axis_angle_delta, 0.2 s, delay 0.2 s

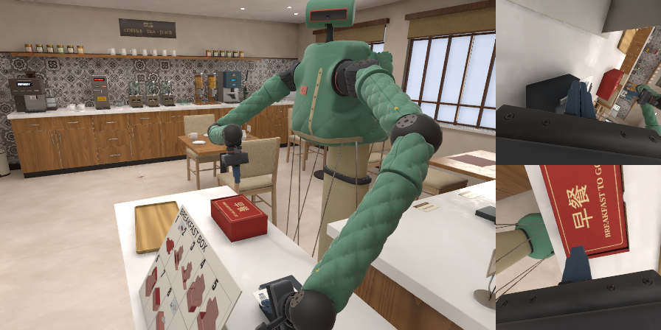R 538 12 1028, -2 17 -98, 100 -4 -3, 0. L 750 638 934, -1 -82 -57, -1 -57 82, 0. Base. Camera 1085 1182 1499, -44 -85 -29, -89 46 0

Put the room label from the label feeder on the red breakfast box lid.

right position: 0.0 0.0 0.0; gripper: 0.4
left position: 0.1 0.1 3.2; rotation: 0.96 -0.23 -0.13 0.3; gripper: 0.1
base: 0.0 0.0 0.0
